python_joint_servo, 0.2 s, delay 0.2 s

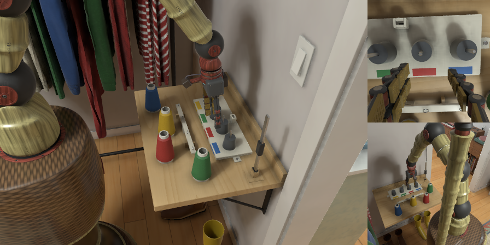R joints 3 16 32 96 1 28 5, 609 -18 97, 12 -1 -99, -15 -99 0, 62. Torso joints 245. Base. Camera 221 -722 786, 27 69 -67, 93 -37 0
arm.servo_j([0.060, 0.281, 0.563, 1.676, 0.016, 0.491, 0.082])
arm.gripper.move(0.062)
torso.move(0.245)
base.move(0.000, 0.000, 0.000)

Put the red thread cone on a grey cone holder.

arm.servo_j([0.109, 0.057, 0.584, 1.901, 0.031, 0.513, 0.021])
